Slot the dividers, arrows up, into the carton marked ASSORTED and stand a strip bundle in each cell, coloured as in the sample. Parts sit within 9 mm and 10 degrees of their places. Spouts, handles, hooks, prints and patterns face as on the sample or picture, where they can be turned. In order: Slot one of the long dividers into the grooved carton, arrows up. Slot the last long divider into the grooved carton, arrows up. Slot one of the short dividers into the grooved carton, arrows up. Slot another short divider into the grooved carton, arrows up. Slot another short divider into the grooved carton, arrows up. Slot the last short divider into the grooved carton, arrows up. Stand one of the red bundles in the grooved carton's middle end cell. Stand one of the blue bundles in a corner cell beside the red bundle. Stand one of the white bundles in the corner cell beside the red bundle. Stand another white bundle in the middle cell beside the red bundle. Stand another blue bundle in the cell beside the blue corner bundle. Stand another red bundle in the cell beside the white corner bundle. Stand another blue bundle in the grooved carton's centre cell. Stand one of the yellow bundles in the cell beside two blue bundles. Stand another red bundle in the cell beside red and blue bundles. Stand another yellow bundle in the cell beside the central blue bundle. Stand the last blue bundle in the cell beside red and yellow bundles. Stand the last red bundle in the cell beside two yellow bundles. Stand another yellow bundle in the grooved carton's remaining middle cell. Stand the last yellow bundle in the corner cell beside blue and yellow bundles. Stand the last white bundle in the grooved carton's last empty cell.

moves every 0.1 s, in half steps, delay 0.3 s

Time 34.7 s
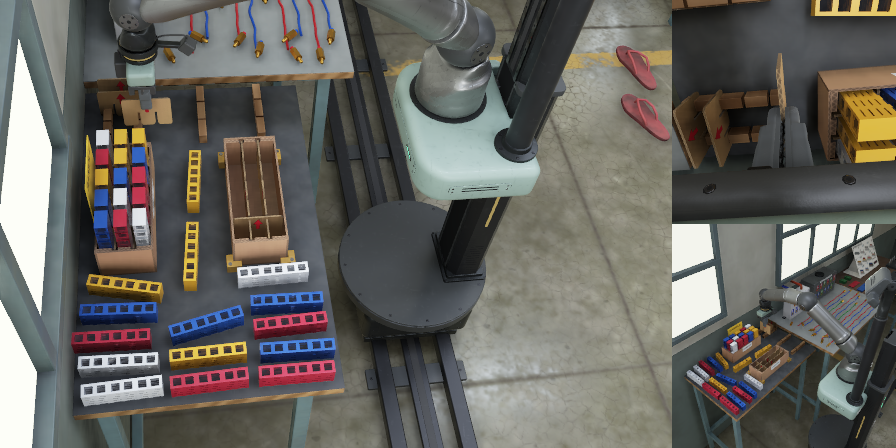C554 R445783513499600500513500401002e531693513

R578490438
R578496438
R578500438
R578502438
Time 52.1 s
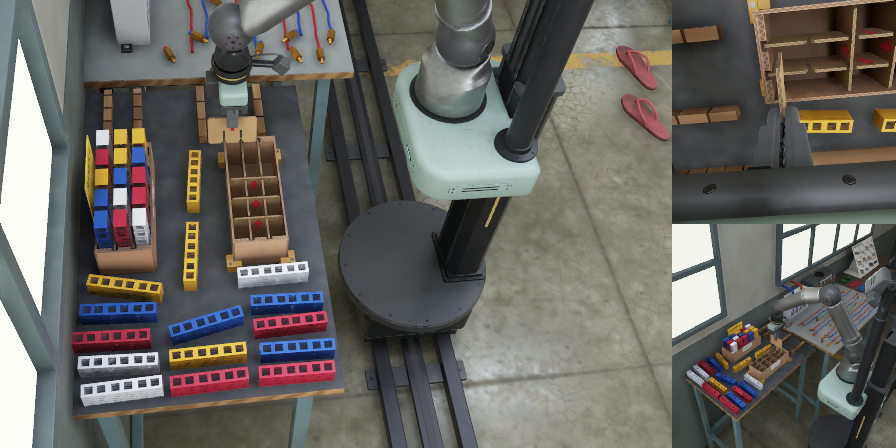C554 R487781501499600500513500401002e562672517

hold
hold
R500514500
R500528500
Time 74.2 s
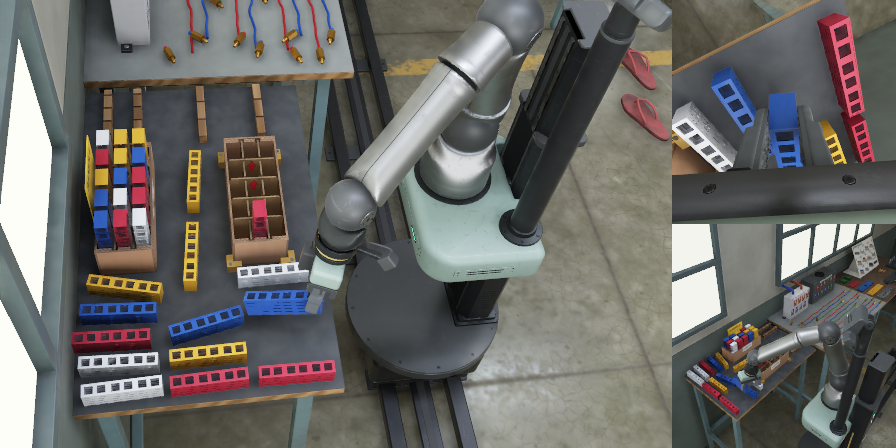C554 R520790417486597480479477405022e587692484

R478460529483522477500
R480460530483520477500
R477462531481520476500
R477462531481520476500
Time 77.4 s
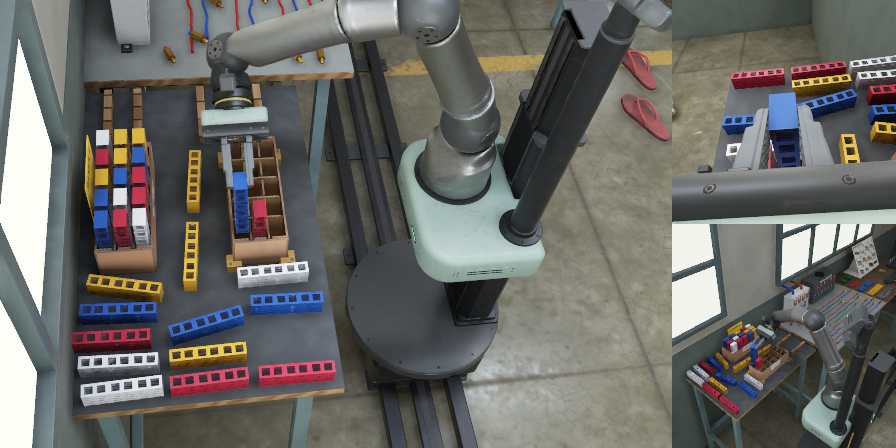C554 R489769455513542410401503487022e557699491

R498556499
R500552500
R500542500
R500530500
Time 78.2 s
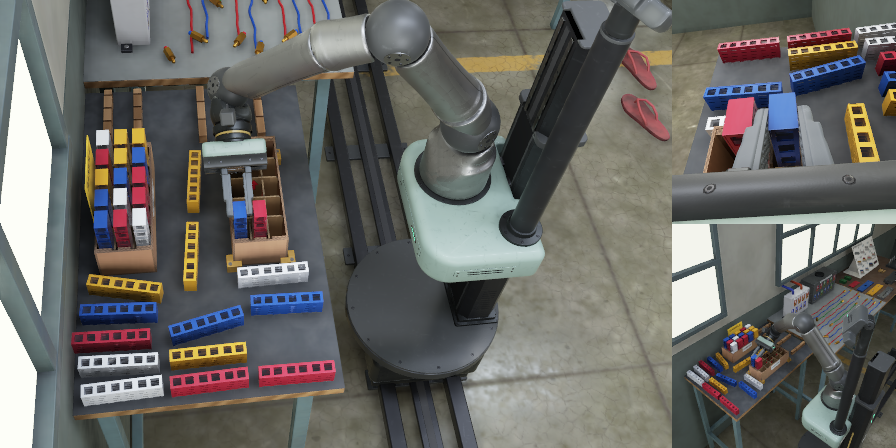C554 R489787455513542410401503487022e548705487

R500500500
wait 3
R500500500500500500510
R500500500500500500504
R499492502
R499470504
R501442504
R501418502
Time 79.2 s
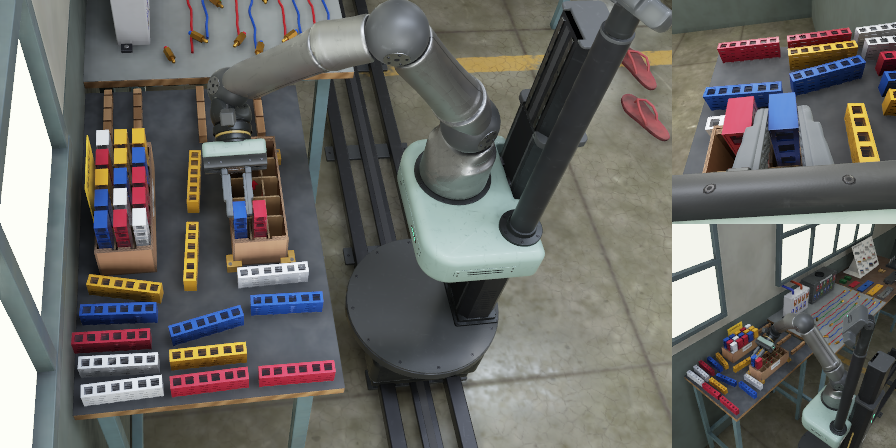C554 R489787455513542410401503487022e548705487

R502414499501496502500
R509432496508490510500
R514458493512486516504
R519480492513482520500
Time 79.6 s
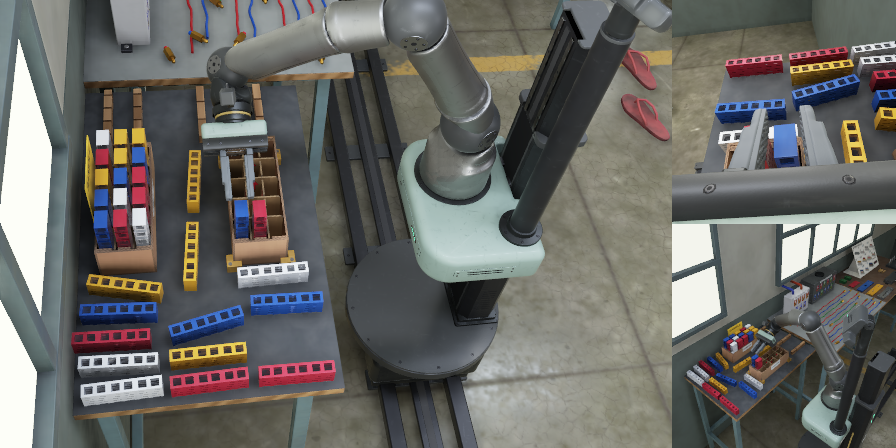C554 R489771456514543411401502485026e556699492

R519494492517480523500
R521500491519478524500
R520502493517478523500
R519502492517478523500
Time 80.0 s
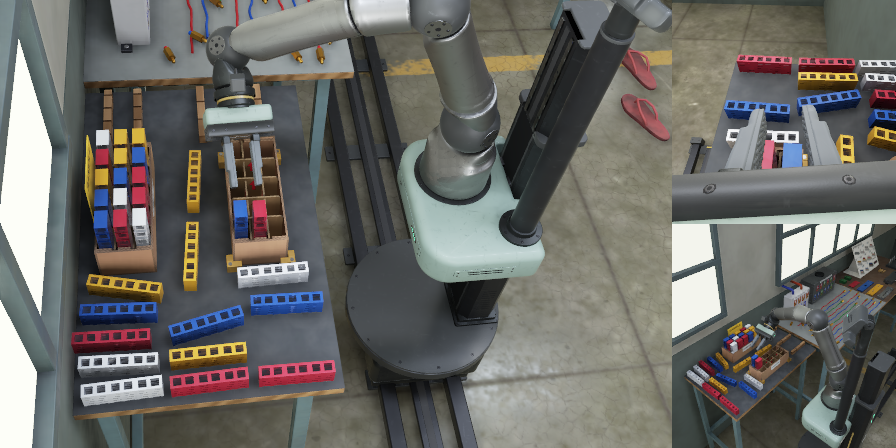C554 R493765454518555418405490472030e564695494

R520502493517478523500
R520504493517480523500
R519506492518480525500
R519508492518478525500
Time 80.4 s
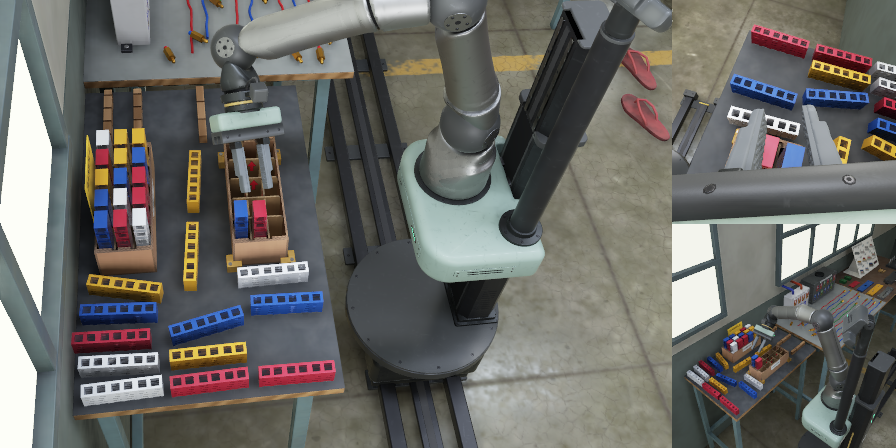C554 R498765453520568429414478454030e570693495

R519512492517478523500
R519514492517480523500
R519516492519480524500
R516516494519480524500
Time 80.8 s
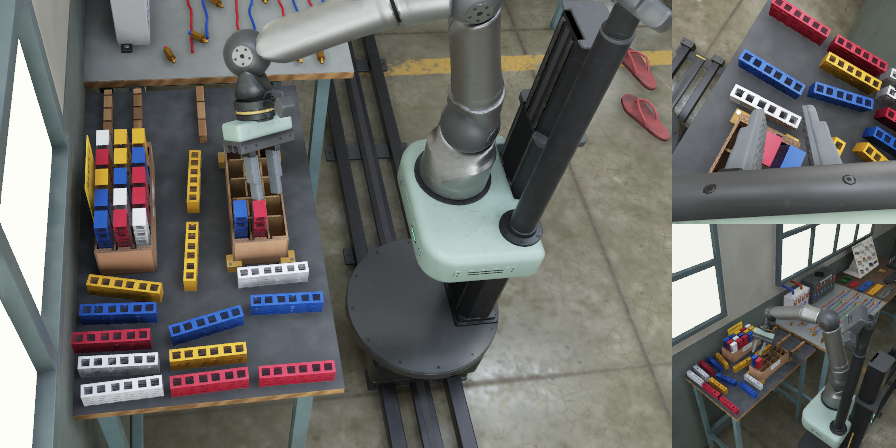C554 R502767451516580442428470438030e577690498

R516518494517478523500
R519518492517478523500
R517518492517480523500
R516520494517480523500
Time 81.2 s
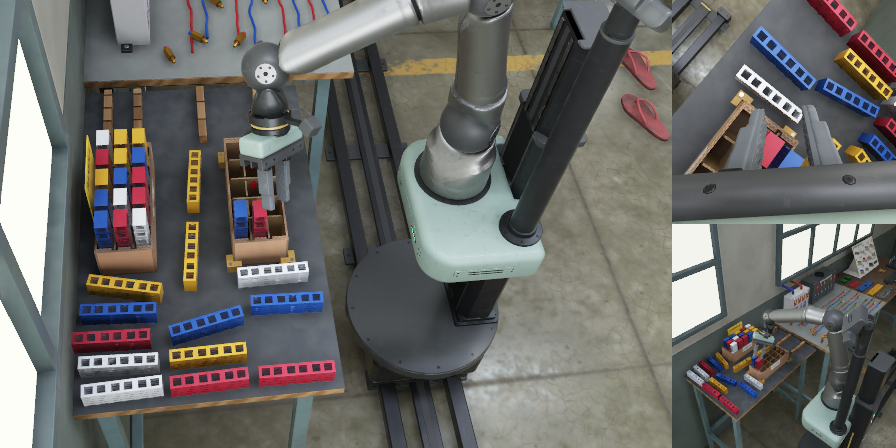C554 R506771449509589456445468423030e582689500

R514520493519480524500
R517520492519478524500
R515520491516478525500
R514522493516480525500
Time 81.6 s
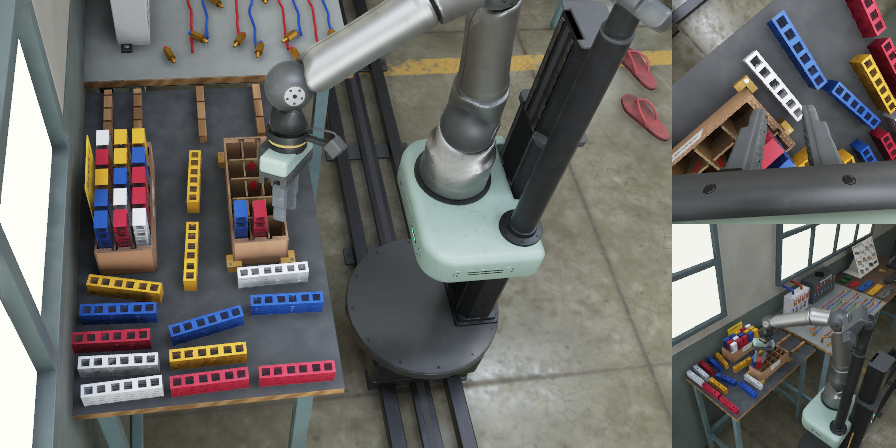C554 R509775448498595469464470412030e586688504

R516526494519480524500
R515530491517480523500
R515532491517480523500
R515534491517480521500
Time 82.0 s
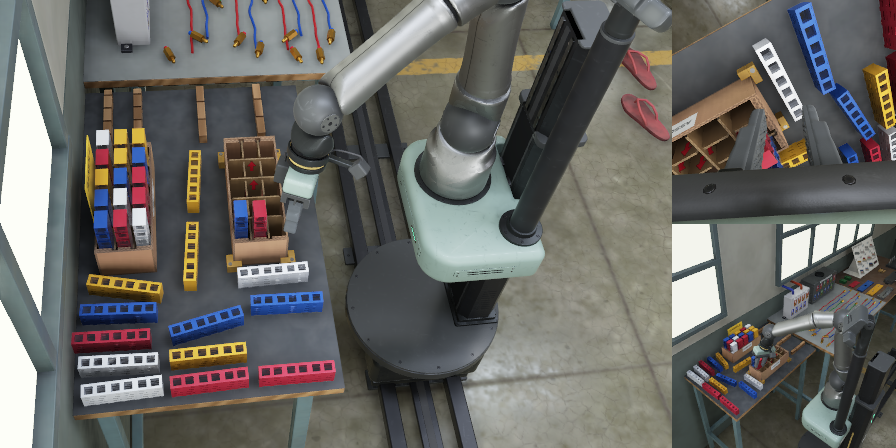C554 R513781446484597480484478404030e589687506

R513540491517480521500
R512548493515480522500
R514550493513482520500
R512546493512486518500
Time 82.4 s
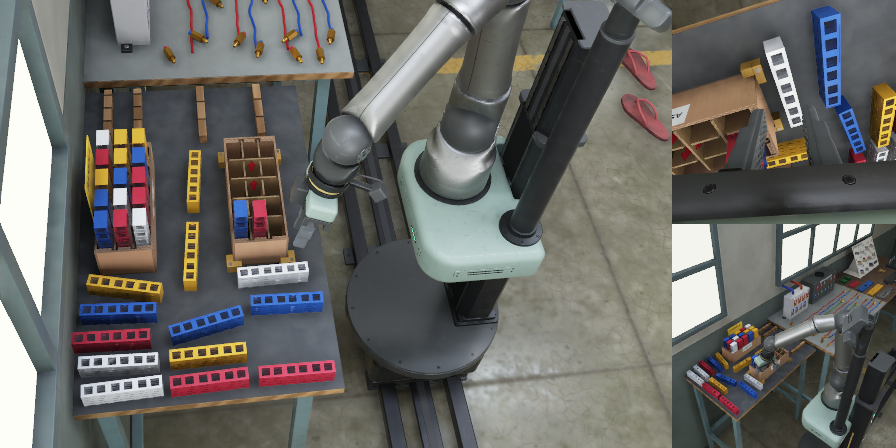C554 R515789444470595489503489401030e590687504

R508536494509490513500
R504518499
hold
R500500500500500500500
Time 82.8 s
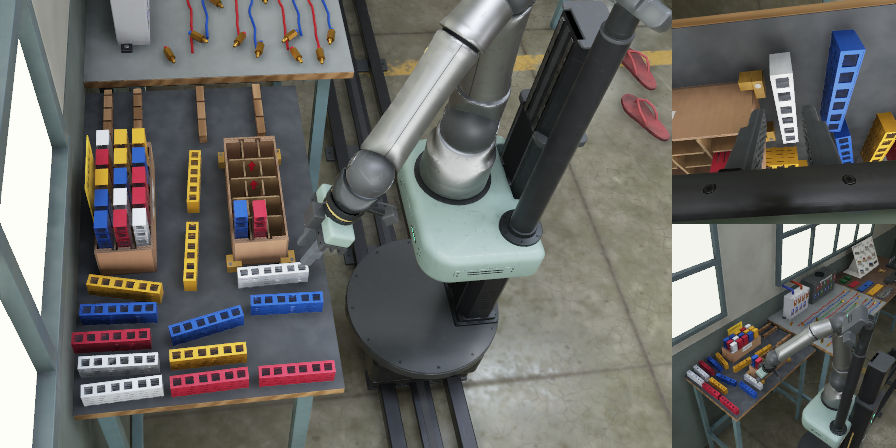C554 R518798443459591493515499401030e589688499

hold
R496504499
R486516498e496504474
R482528499
R490536497
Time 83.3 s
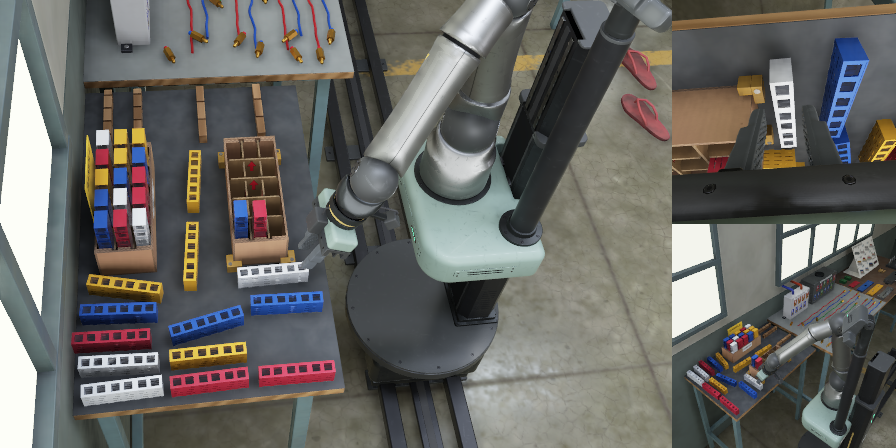C554 R518799443458591493515500401030e589688498

R498538501
R500536500
R500528500
R500514500
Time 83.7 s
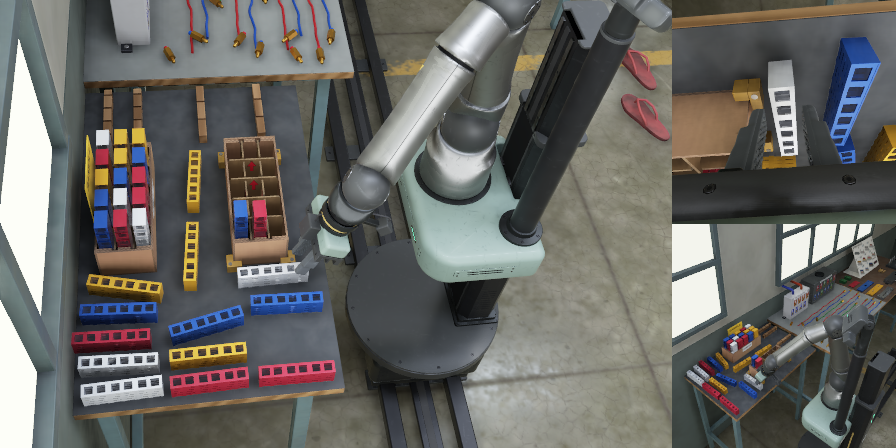C554 R516806442458591493515500401030e587690490

hold
hold
R500500500500500500489
hold
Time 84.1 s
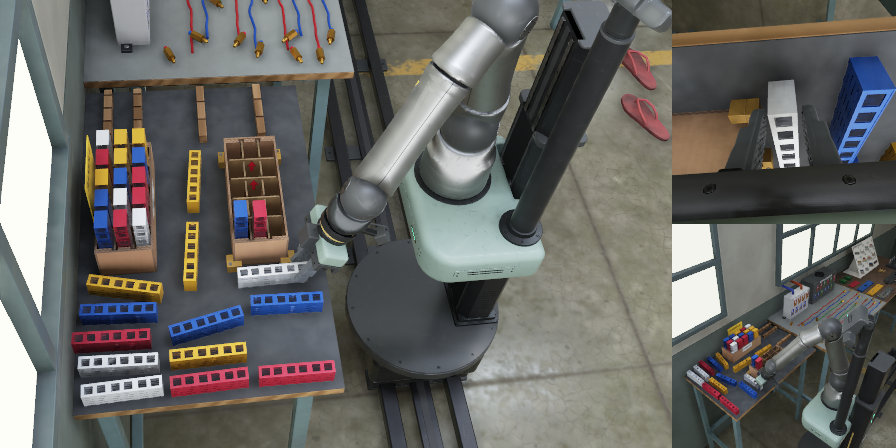C554 R516811443458591493515500401030e587691487

R500500500500500500495
hold
hold
hold
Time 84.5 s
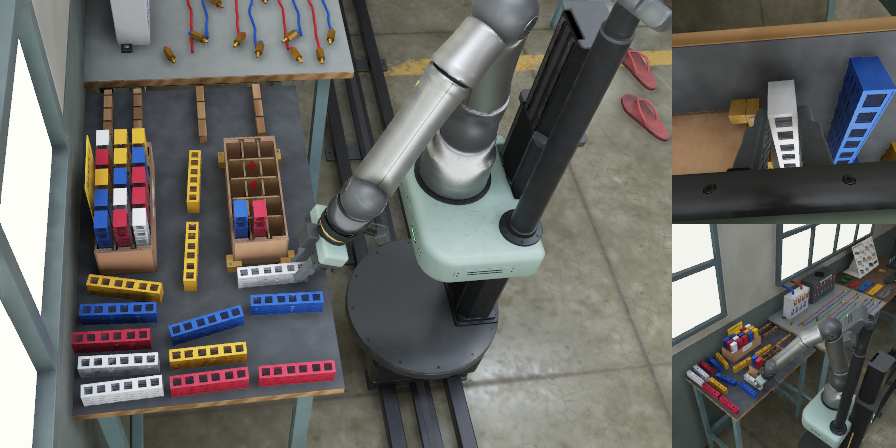C554 R516811443458591493515500401022e587691487

R500470500
R499438502499502498500
R498414506492510490500
R496402507488516482500
R497394510485518479500
R497394512483518479500
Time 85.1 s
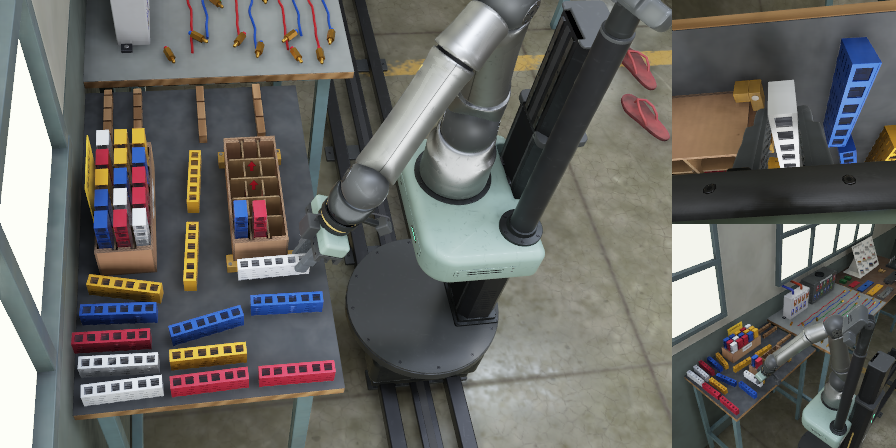C554 R515799443461592492512497401022e588688497

R497402512483518479500
R497412510485520478500
R496430509483520477500
R496450509483520477500
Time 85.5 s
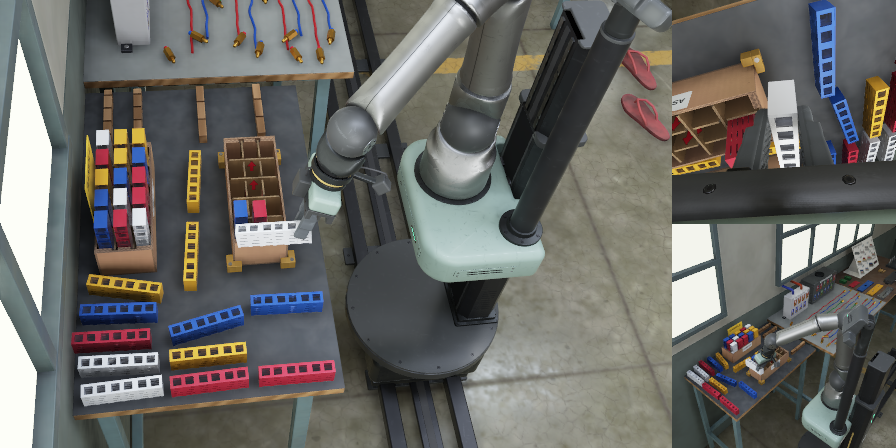C554 R515776445475596485496483401022e592687511

R495466511483520477500
R496476509481522476500
R495480511481522476500
R495480511481520476500
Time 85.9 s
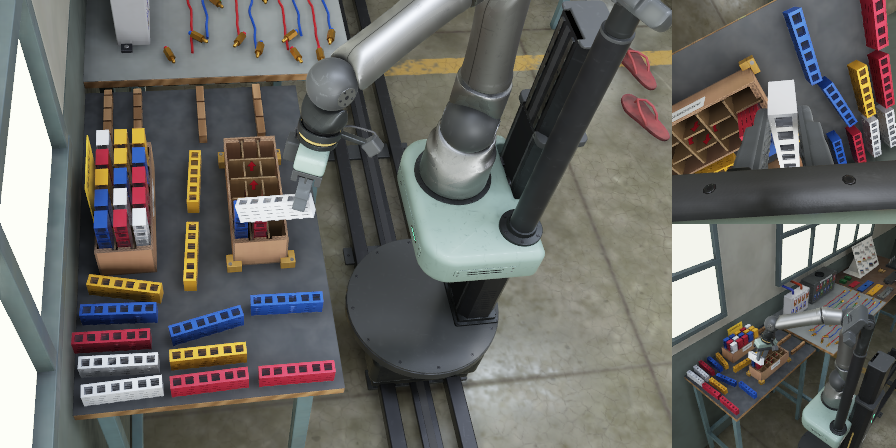C554 R514763448489596476477474406022e592687513

R496484509481522476500
R496486509481522476500
R495486511481522476500
R493486511481522476500
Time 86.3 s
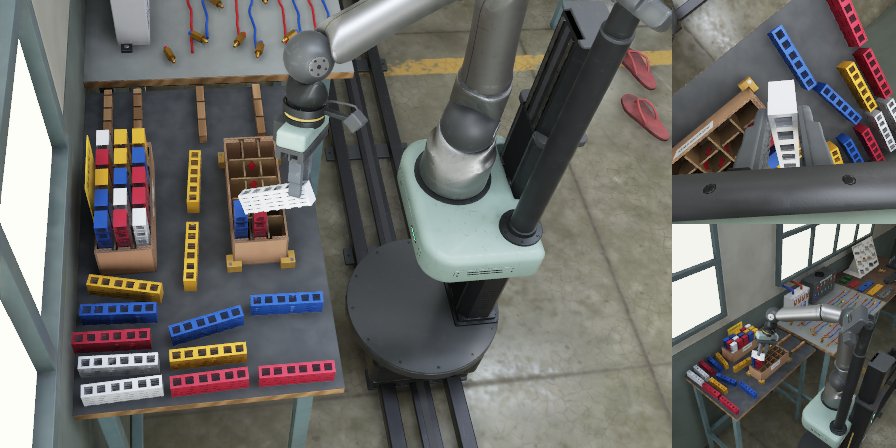C554 R513759450502593462456467416022e591687513

R493488511481520476500
R494490509481520476500
R494492509481522476500
R495492511482522475500
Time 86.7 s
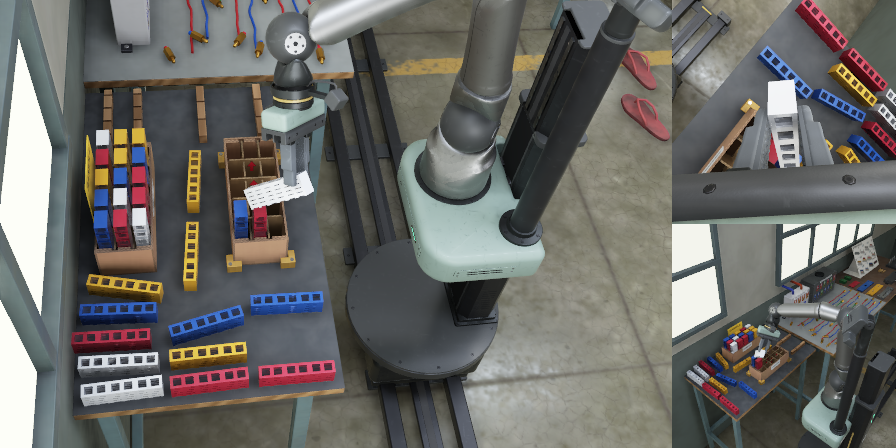C554 R512756452511585448437466430022e589687511

R493494511482520475500
R491494510481520476500
R493494511481522476500
R493496511481522476500
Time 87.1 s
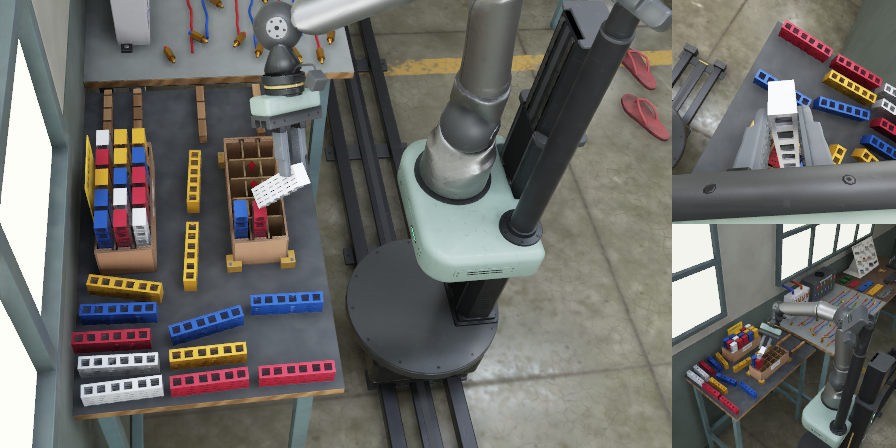C554 R510754454516574435421471447022e587687509

R491498510481522476500
R491498510481522476500
R491500512481522476500e486504484
R489504512481520476500
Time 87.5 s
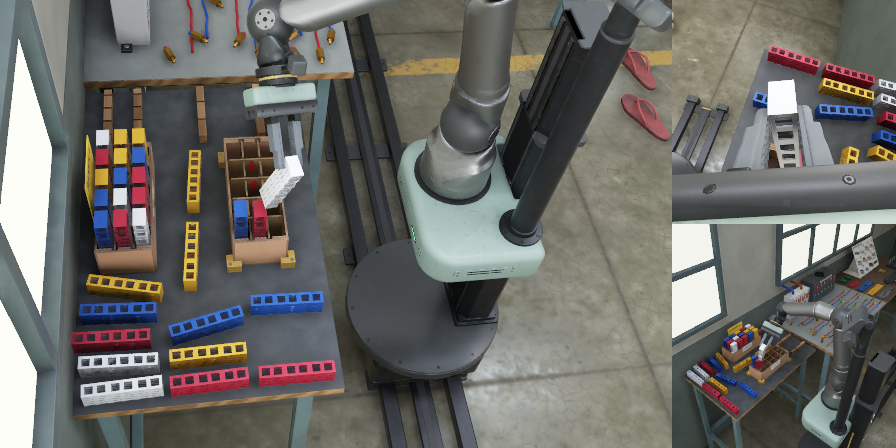C554 R508753456516561422409480465022e584688508

R492506508483518477500
R491506510485518479500
R494504507
R499502502499504498500
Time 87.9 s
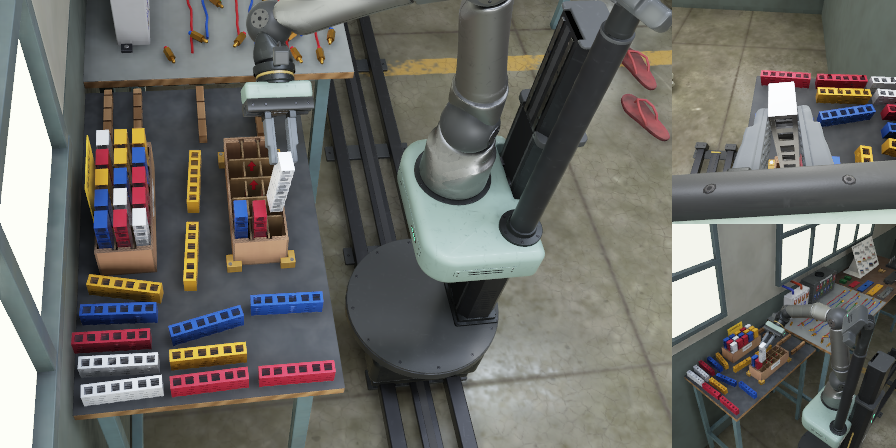C554 R506753459513546412402494482022e581689504

hold
R500500500500500500500
hold
R500504500
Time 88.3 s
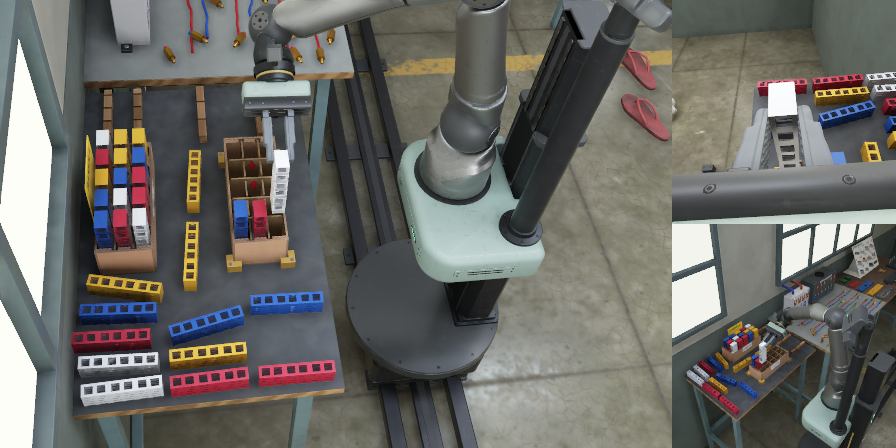C554 R506754460511542410401498487022e580689504

R502528501
R500556500
R500568500
R500566500
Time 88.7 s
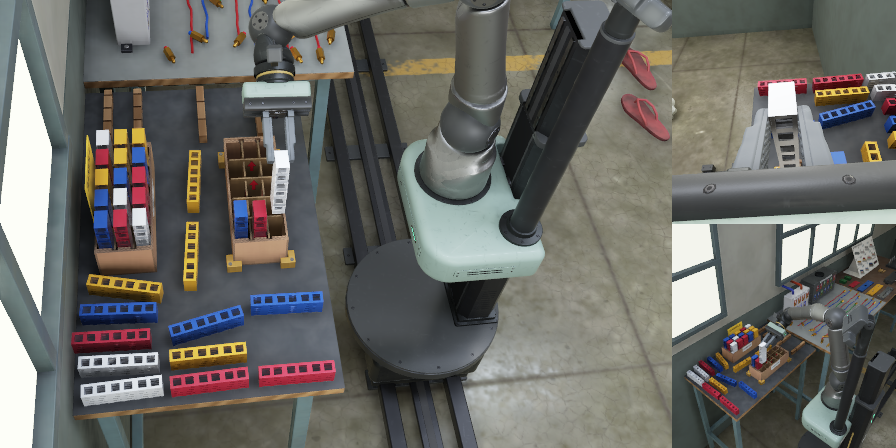C554 R506757460511542410401498487022e579689503

R500554500
R500544500
R502546501
R502554501e463520468
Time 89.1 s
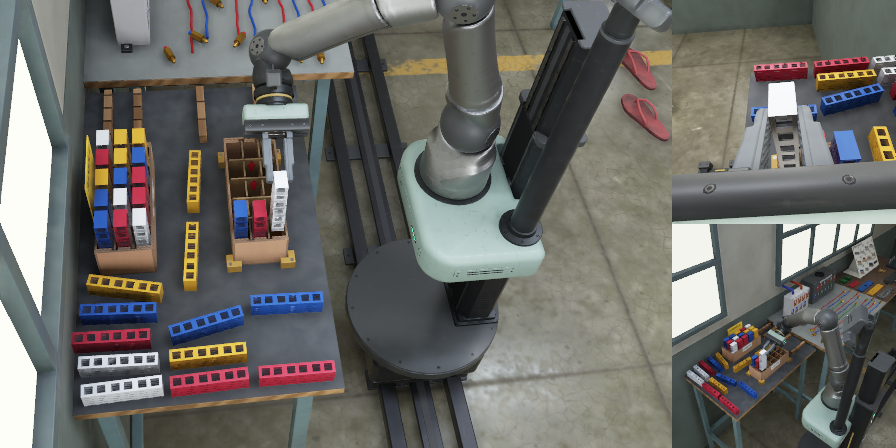C554 R506770460511542410401498487022e570692496

R502556501
R500552500
R499540502
R500530500
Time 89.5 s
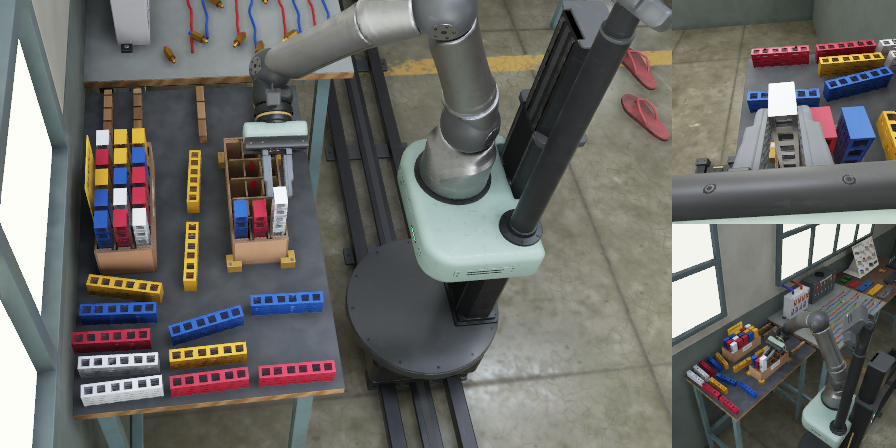C554 R506782460511542410401498487022e563696490

R500516500
hold
R501506498
hold
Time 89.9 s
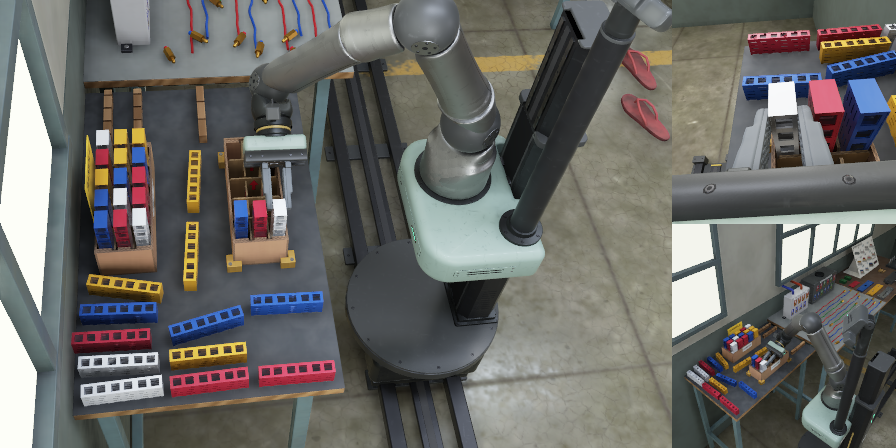C554 R506788460511542410401498487022e558699487

R500500500500500500500
hold
hold
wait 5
R500500500500500500510
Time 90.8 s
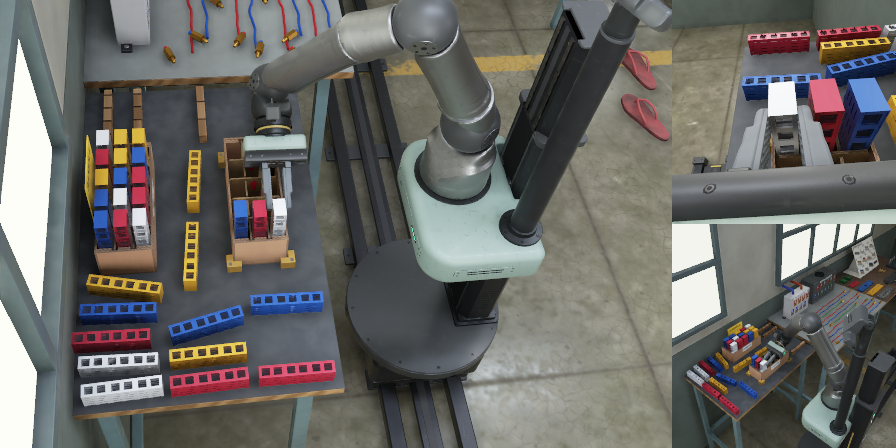C554 R506788460511541410401498487022e558699487

R500500500500500500504
hold
hold
hold
R499486502
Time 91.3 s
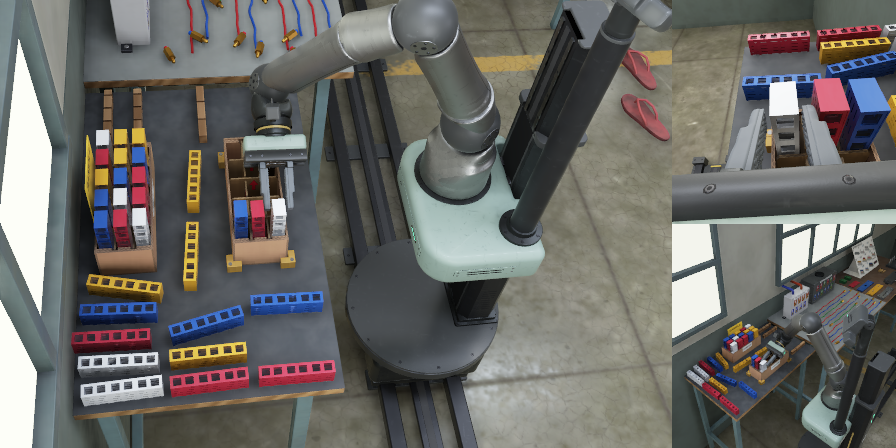C554 R506788460511541410401498487026e558699487

R499462502502500499500
R501432502
R499408502
R494414490504494507500
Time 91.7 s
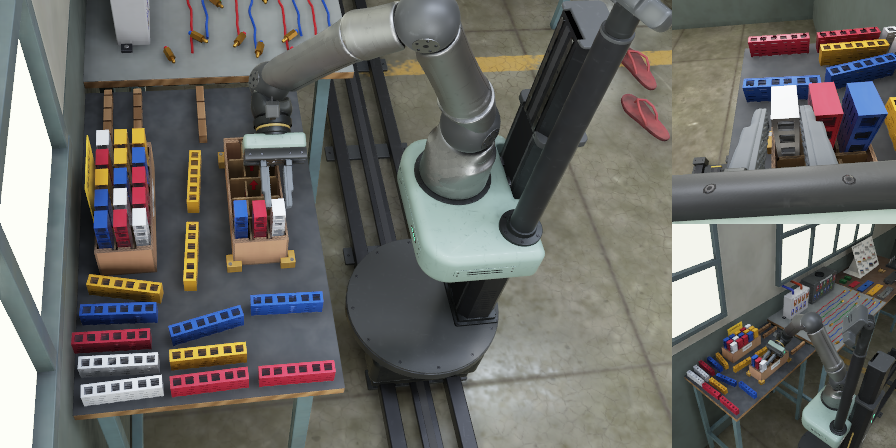C554 R506784460511542410401498487026e561697489

R486442474510486515505
R480470459514482518500
R477488455517480523500
R475502452518478525500e494508467
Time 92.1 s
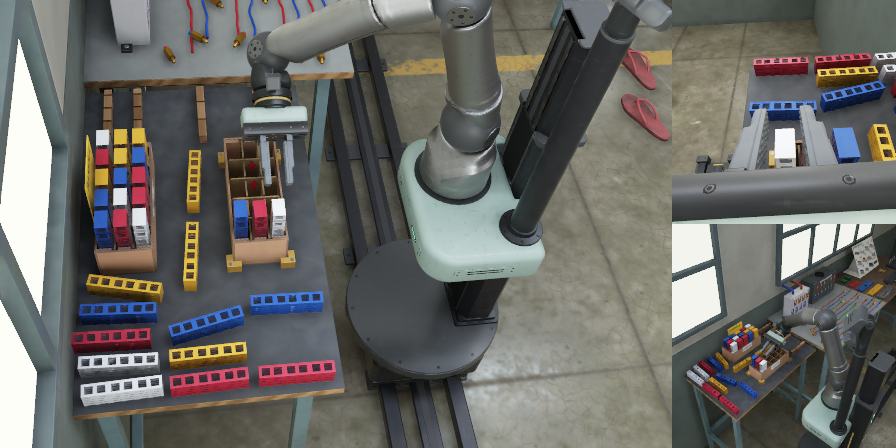C554 R504767458513547413402494482031e572691497

R475512452518478525500
R473520452519478524500
R475520454517478523500
R473520454516480525500
